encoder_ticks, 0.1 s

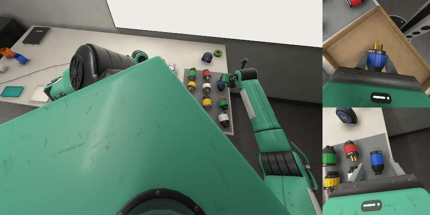R joints 56 -9 -72 57 -139 58 16, 666 234 79, 35 39 -85, 74 -67 0, 78. L joints -45 37 32 128 77 -90 96, 239 397 78, 3 -50 -87, -100 -5 -1, 49. Torso joints 729. Camera 84 54 694, 21 35 -91, 85 -52 0
2685,1942,1233,2700,468,2713,2227,78,1536,2469,2411,3508,2922,1025,3138,49,729

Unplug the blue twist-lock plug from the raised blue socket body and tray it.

2700,1961,1240,2756,476,2757,2247,78,1542,2457,2375,3475,2893,1052,3109,39,729
